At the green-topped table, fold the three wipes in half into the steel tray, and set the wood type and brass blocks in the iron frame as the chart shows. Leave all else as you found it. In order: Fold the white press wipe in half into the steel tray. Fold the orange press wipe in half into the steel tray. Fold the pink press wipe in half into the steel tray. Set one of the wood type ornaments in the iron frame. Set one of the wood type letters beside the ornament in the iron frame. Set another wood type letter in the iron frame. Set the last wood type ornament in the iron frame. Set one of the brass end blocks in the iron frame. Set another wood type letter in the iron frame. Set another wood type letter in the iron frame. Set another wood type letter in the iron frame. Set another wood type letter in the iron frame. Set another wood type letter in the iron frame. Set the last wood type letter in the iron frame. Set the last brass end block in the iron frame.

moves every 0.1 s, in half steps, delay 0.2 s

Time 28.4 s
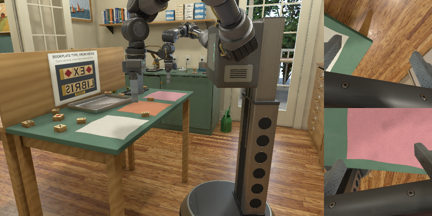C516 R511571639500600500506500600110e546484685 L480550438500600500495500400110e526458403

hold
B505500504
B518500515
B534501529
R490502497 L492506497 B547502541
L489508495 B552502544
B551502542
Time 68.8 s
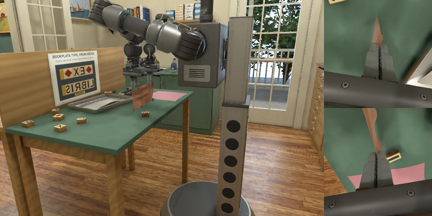C516 R479567600496600502409495542002e502472652 L459567557496600502409495542002e440472505

R448462515506502513500 L444462516506502513500
R442472516506502511500e505464479 L436472519506502511500
R434482519506502511500e503466475 L430484519506502511500
R428492520505502509500e495482476 L424492522505502509500
R428498518503504510500e488504483 L424498520503502510500
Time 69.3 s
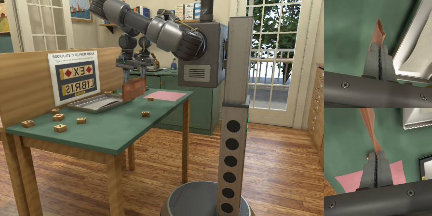C516 R467558605487599506411485543002e504465648 L446558562487599506411485543002e441468502

R428500520505504509500e484508484 L422502523503502510500
R428502520506504511500e481510482 L424502522506504511500
R428502520506502511500e481512482 L424502520506504511500
R430500517505502509500e483512482 L424500520505502509500
R428500518505502509500e481512478 L422500521505502509500
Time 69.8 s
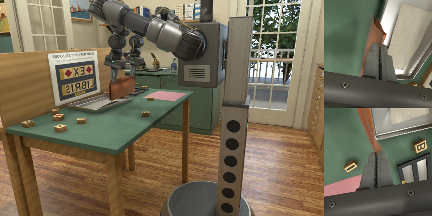C516 R451557609480598510413478544002e501466644 L430557567480598510413478544002e440469502

R428502520505504509500 L424500522505502509500
R428502520503504510500 L424500522505504509500
R428500520505504509500 L424502520505504509500
R428500520505502509500 L424500520505504509500
R430500517505502509500 L424500520506502511500e501514522
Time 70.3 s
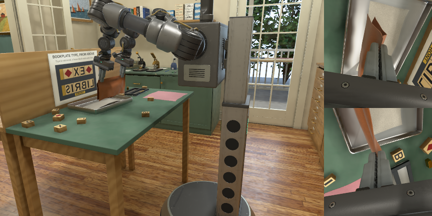C516 R432558614473595514416470545002e495470638 L409558572473595515416470545002e439474505

R430500519506502511500 L424500522506502511500e503514526
R432500519505504509500 L426500522505502509500
R442500516505502507500 L440500518503502508500
R457500510503502506500 L455500512503502506500
R476500505 L477500507
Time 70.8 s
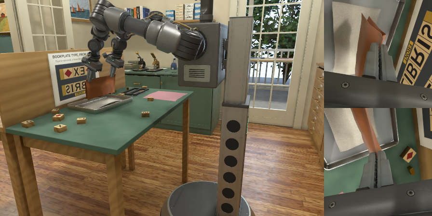C516 R416558618467593519419462546002e491474632 L393558577467593519420462546002e440477510

hold
R500498502500500502500 L500498502500500502500
hold
hold
L500500498
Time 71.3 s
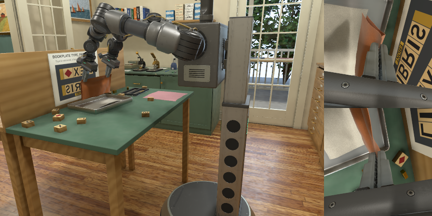C516 R410558620465591520421460546002e489477629 L387558579465591520421459546002e440479512

hold
hold
hold
hold
hold
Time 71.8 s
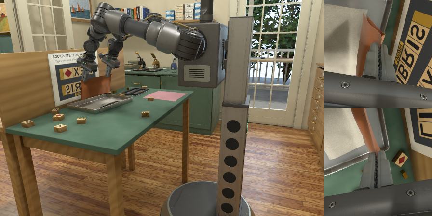C516 R410558620465591520421459546002e489477629 L387558579465591520421459546002e440479512

hold
hold
hold
hold
hold
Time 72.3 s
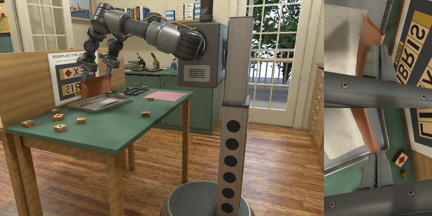C516 R410558620465591520421460546002e489477629 L387558579465591520421459546002e440479512

hold
hold
hold
hold
R494506503 L492506503
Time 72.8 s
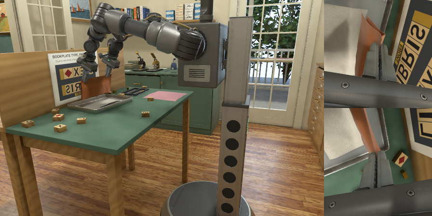C516 R410558620465591520421460546002e489477629 L387558579465591520421459546002e440479512

R487512508502500502500 L485512508502500502500
R476522513503500504500 L476522515503500504500
R468528518503500506500 L468528518503500506500
R464532521503500508500 L466532521503500508500
R466530521505500507500 L466530519503500508500
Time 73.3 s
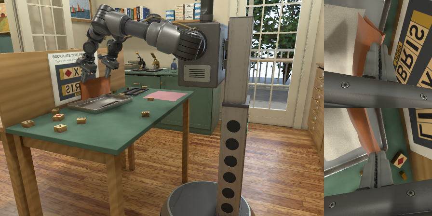C516 R407561622464591521421458545002e487481628 L383561580464591521421458546002e440484515

R474530516 L474530516503500506500
R483530508503500504500 L483530510503500504500
R496532501 L496530503503500504500
R507528495501500504500 L507528495
R515524492 L515524490
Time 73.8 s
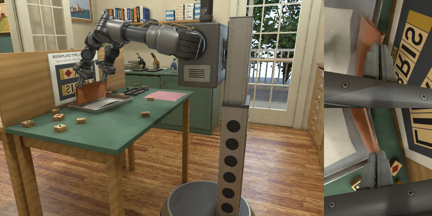C516 R401569625460589523423454544002e485488626 L377568584460589523423454545002e440491519

R519520489 L519520489
R521518489 L521518489
R523518489 L520518487
R522516487 L520518487
R522516487 L522518487
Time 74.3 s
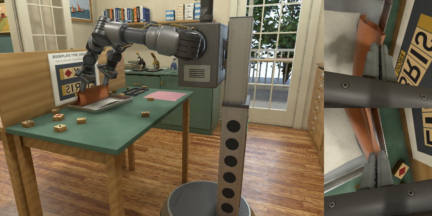C516 R404574623459588523424453544002e485489629 L381574582459588523424453545002e437492514

R520516487 L522516487e494498485
R521518489 L523516489e496496484
R523520489 L521518489e496498486
R523520489 L520520487
R520518487 L520518487
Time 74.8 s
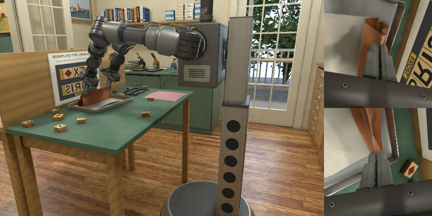C516 R410578620459588523424453544002e486490632 L386578579459588523424453545002e436492510

R520518487 L520518487
R520518487e500498498 L520518487
R521518489e500500500 L520520487
R521518489 L522518487
R523520489 L522518487
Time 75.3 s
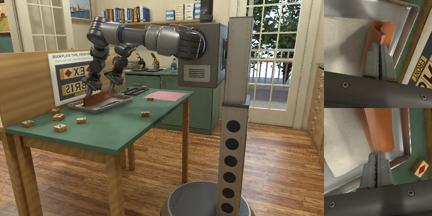C516 R415583617459588523424453544002e486491632 L391583576459588523424453545002e435493507

R521520489 L521518489
R520518487 L519520489
R518518487 L519520489
R518518487 L518518487
R519518489 L519518489
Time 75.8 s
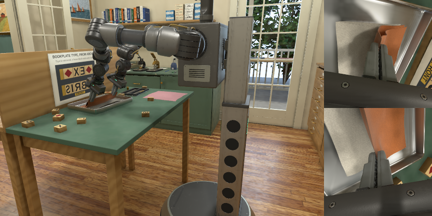C516 R419587615459588523424453544002e486493633 L395587574459588523424453545002e434495505

R519516489 L519516489
R517516492 L519516489
R515514492 L515514490
R515514492 L515514492
R515512492 L513512492
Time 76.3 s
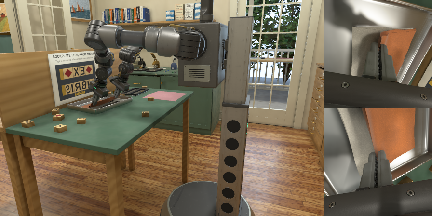C516 R424591612459588523424453544002e486495633 L400591571459588523424453545002e433497503

R513510492 L511510494
R509506495 L509506495
hold
hold
L500500500
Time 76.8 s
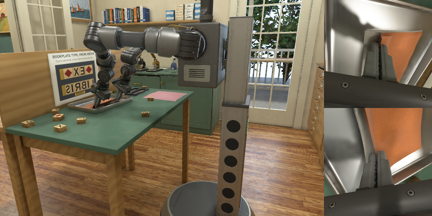C516 R427594610459588523424453544002e486497633 L403594569459588523424453545002e432499501

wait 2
R500500500500500500510 L502500500500500500510
R502498500 L502498500
R502496500 L502496500
R502494500500500500508 L502494500500500500516
R502496498 L502494498
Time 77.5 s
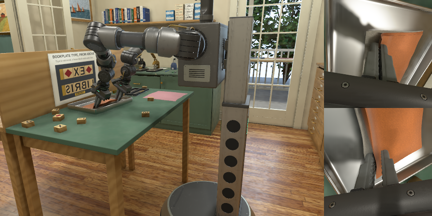C516 R427594610459588523424453544012e486497633 L403594569459588523424453545011e432498501

R502494498500500500506 L502494498500500500506e502488498
R506490497500500498500 L504490497
R508484497500500498505 L508484497500500498505
R511480494499500496500 L511480494497500496500
R511476492497500496507 L513476492497500494506
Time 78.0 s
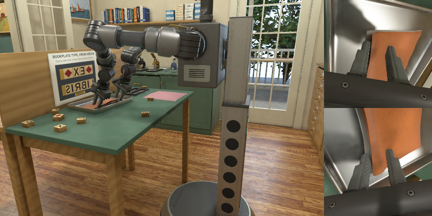C516 R428593610460589523423454544031e486495634 L404592569460588523424453545031e433496501

R515472490497500492500e504472497 L515472492497500494500
R517466490495500491506e506468501 L515466490495500493507
R519460489494500489500e508464503 L519462489492500489500
R521456491492500487505 L523456489492498485505
R526458495492494485500 L535456493492494483500
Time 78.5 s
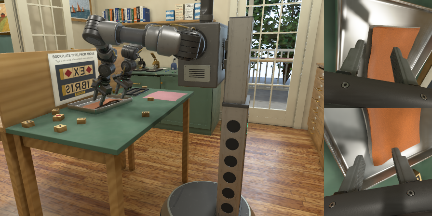C516 R431586608465591521421459546044e487489634 L407586567464591521421459546044e433490500

R526460501490488483500 L544460496490488483500
R524470513492482483500 L553470507492482483500
R521482521492478485500 L558482514492476485500
R518492526494474487500 L563492520494474487500
R518496528494472487500 L561496520494472487500e516492546
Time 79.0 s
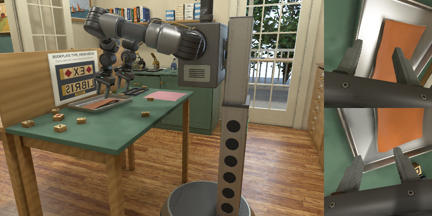C516 R437577608475596512413473541049e492482640 L417577566475596512413473541049e436483504

R518496530496472486500 L561496520496472486500
R518496530496472486500 L561496520496472486500
R518496528496472486500 L563496522496474486500
R518496530498474486500 L561496522496474486500
R518496530498474486500 L561496520498472486500e516494532
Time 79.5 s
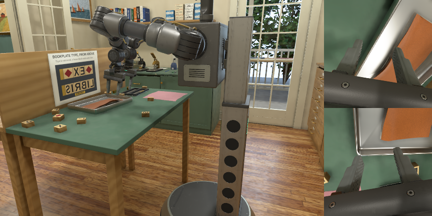C516 R441576615484599503403484520049e496481647 L432575571484599503403484520049e439483514

R518494532500472488500e509486507 L561496522500472486500e520484532
R518494530500472488500e508484503 L561496520500472488500
R518494530500474488500 L561496522500474488500
R515498524500478488500 L551496517500478488500
R509498519501484492500 L536496513501484490500
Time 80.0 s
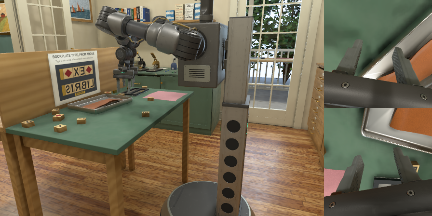C516 R445574622495600500400495497049e498478649 L447574576495600500400495497049e443482521

R506498511 L519498508
R503498504500496498500
L502500500500500500500
L500500500
hold
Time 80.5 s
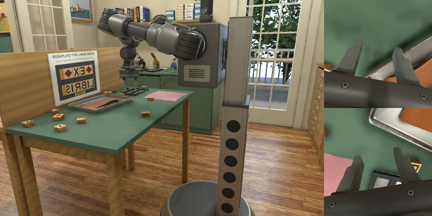C516 R447574626500600500401500487049e499477649 L453574578500600500401500488049e443483522

B500500497
B500500487
B500500472
R503500504 B500500457
R503500506500502500500 L503500504 B500500445
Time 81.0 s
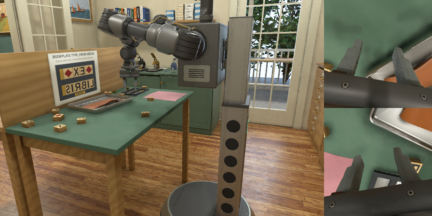C516 R449574628500600500401500489049e503477651 L454574581500600500401500490049e443483526

L503500504 B500500436
R502500500 B500500428
R502500500 L502498502 B500500424
B500500422
B500500422
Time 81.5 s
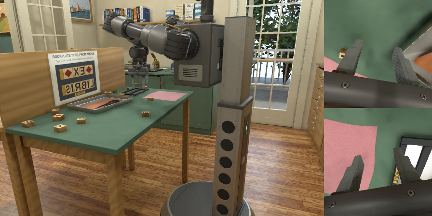C516 R469574649500600500400500509049e524478661 L465574601500600500400500509049e444483548

B500500426
B500500434
L500500498 B500500445
R497498496 L497500496 B500500456
B500500470
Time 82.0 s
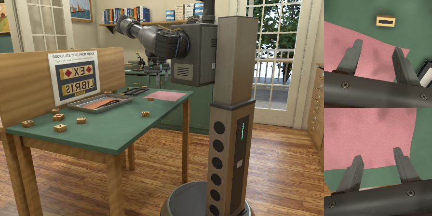C516 R503574670500600500406500535049e560478667 L487574625500600500406500534049e453483579

B500500485
R496500497 L496500497
hold
hold
hold
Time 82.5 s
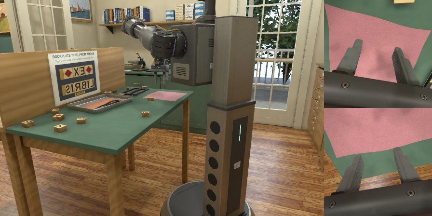C516 R516574675500600500410500544049e572478667 L496574632500600500410500543049e457483590

hold
hold
hold
R500512500 L500512500
R500528500 L500528500
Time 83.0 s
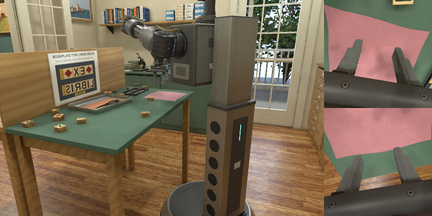C516 R516574675500600500410500543049e572478667 L496574632500600500410500543049e457483590

R502548500 L502548500
R500560502 L500560502
R502568502 L500568502
R502568500 L500568502
R502562500 L502562502
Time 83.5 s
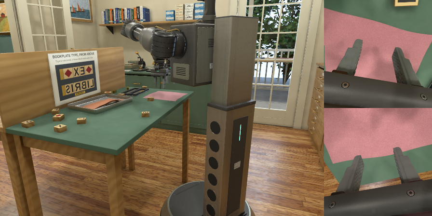C516 R516584675500600500410500543049e570485668 L496584632500600500410500543049e457491592

R502554502e497550508 L500554500
R500536502e499538506 L500536500
R500524500e501524504 L500522500
R500512498e500512502 L500514500
R500512498 L500512498
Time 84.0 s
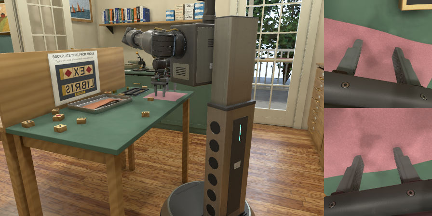C516 R516597675500600499410500543049e569495670 L496596632500600500410500543049e458500593

R500510500 L500510498
R500510500 L500508500
hold
L500502500
hold
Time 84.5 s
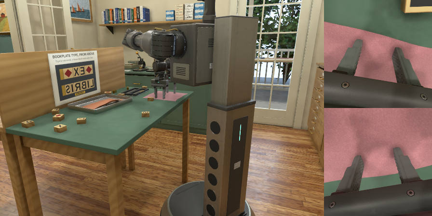C516 R516599675500600500410500543049e569497670 L496599632500600500410500543049e458501594

hold
R500502500500500500496 L500502500500500500496
hold
L500502500500500500496
hold
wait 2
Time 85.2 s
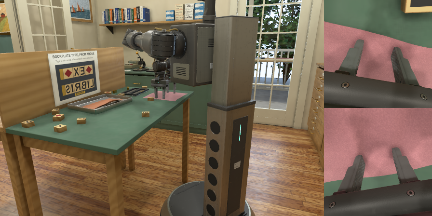C516 R516599675500600500410500543045e569497670 L496599632500600500410500543045e458501594

R500502500500500500494 L500502500500500500494
hold
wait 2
R500502500500500500495 L500502500500500500495
hold
hold
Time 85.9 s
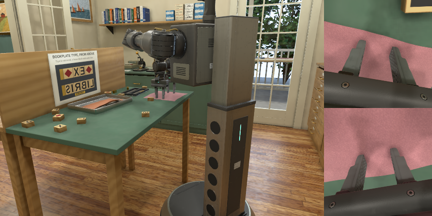C516 R516599675500600500410500543039e569497670 L496599632500600500410500543040e458501594

hold
R500502500500500500495 L500502500500500500495
hold
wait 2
R500502500500500500495 L500502500500500500494
hold
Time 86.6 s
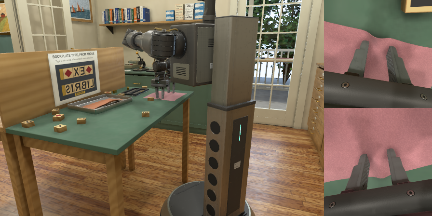C516 R516599675500600500410500543030e569497670 L496599632500600500410500543030e458501594

hold
hold
R500502500500500500494 L500502500500500500495
hold
hold
hold
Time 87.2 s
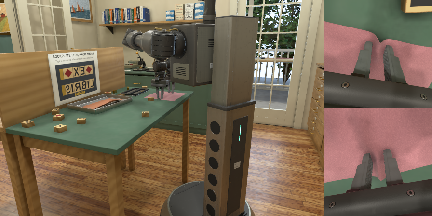C516 R516599675500600500410500543019e569497670 L496599632500600500410500543020e458501594

R500502500500500500495 L500504500500500498495
hold
hold
hold
R500502500500500500495 L500502500500500500495
hold
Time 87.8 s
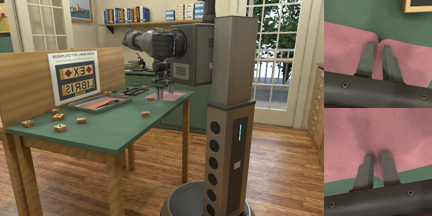C516 R516599675500600500410500544015e569497670 L496599632500600500410500543015e458501593

hold
hold
R502502500500500500497 L500504498498500500497
hold
R502502502500500500504
hold
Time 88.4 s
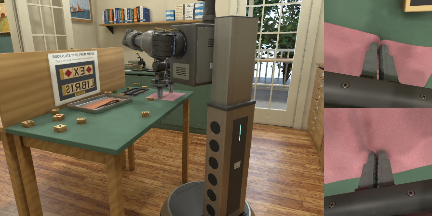C516 R516599675500600500410500543003e569497670 L496599632500600500410500543005e458501594

R500502502500500500495 L500502498500500500495
hold
hold
hold
hold
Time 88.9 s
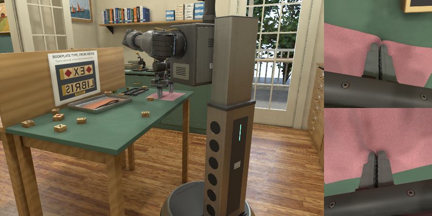C516 R516599675500600500410500543002e569497670 L496599632500600500410500543002e458501594

hold
R500494500 L500494500
R500482500 L500482500
R500466500 L500468500e502470498
R500456500 L500456498
R500450500 L500450498
R500450500 L500450498
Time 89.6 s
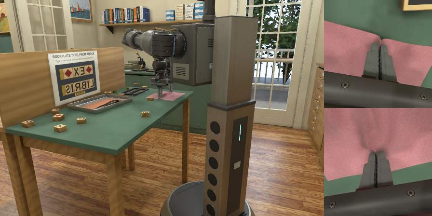C516 R516595675500600500410500543002e570493670 L496595632500600500410500543002e458497593

R500450500 L500452500
R500452500 L500450500
R500450500 L500450500
R500450498 L502450500
R500450498e501462490 L502452500
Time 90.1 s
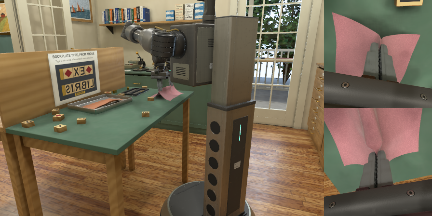C516 R516583675500600500410500543002e572486669 L496583632500600500410500543002e457488591

R500450500 L498450498500502500500
R497450496500504500500 L492450499500504502500
R493452491500508502500 L482452500500508502500
R488458483503516506500 L468458502503514506500e494462483
R483464480505520507500 L456464502503522508500e489460477
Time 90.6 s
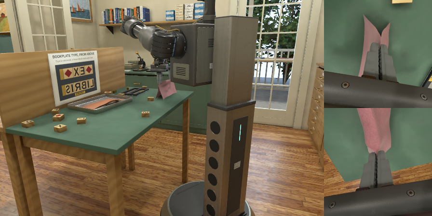C516 R516571674499600500411499545002e574477667 L495571632499600501411499545002e456480589

R479472477505524507500 L448472501505526509500e485464476
R476476473505526507500 L444476501505528509500
R476478473505528509500 L444478503507528509500
R478478473507528509500 L444478503507528509500
R481478476507528509500 L444478505507526507500
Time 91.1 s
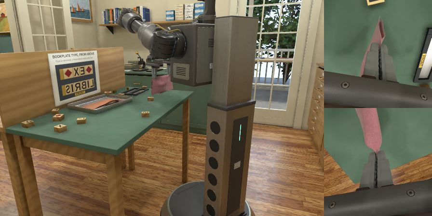C516 R512563669494600505421492560002e574474666 L484563633494600505421492561002e452472583

R478476475507528507500 L444476505507526507500
R478478475507528507500 L444478503509528507500
R478478475507526507500 L446478503509526509500
R483482478507522505500e481478480 L456482502507522507500
R486486484506516503500e481476478 L468484502505516505500
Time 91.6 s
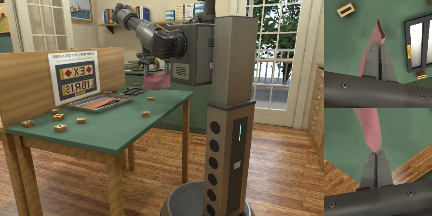C516 R506558663489599513438483576002e571471664 L470558634490599513438483576002e445468575

R495492493504510501500e488482485 L482492500502510502500
hold
hold
hold
R500500500
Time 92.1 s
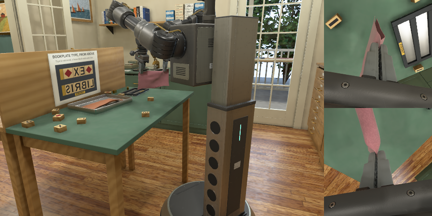C516 R504555660489598518446479581002e569468661 L464555634489598517446479582002e443467572

hold
hold
hold
hold
hold
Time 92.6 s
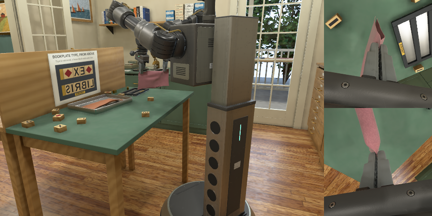C516 R504555660489598518446479581002e568468661 L464555634489598517446479581002e443467572

B500500505
B500500515
B500500530
R497500496 B500500545
R496500497 L496500497 B500500557
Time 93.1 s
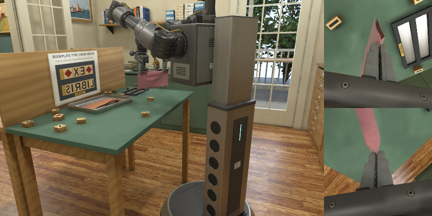C516 R501555659488598517444479580002e563468661 L462555632488598517444479580002e442467568

R496500497 B500500566
L497498496 B500500574
B500500578
R500498498 B500500578
B500500577
